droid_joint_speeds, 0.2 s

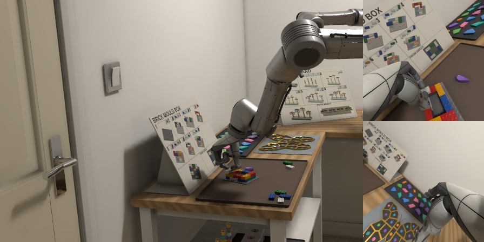R joints 35 103 -28 112 -93 58 -149, 526 -422 296, 0 0 -100, 100 0 0, 104, tips 9 -10 133, 25 112 135, 7 113 135, -11 113 131. L joints 92 39 -124 92 43 -20 93, 708 75 38, -11 -6 -99, -91 40 8, 2, tips 18 -38 122, 19 -64 124, 7 -48 72, -11 -45 64. Torso joints 722. Camera 469 1637 528, 24 -95 -19, -97 -23 -6

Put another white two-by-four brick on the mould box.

[-0.02, 0.02, -0.01, -0.01, 0.02, -0.04, -0.02, 0.00, 0.000, 0.000, 0.000, 0.000, 0.000, 0.000, 0.000, 0.000, 0.000, 0.000, 0.000, 0.000, -0.13, 0.08, 0.17, 0.05, -0.28, -0.11, 0.09, 1.00, 0.000, 0.000, 0.000, 0.000, 0.000, 0.000, 0.000, 0.000, 0.000, 0.000, 0.000, 0.000, 0.001]
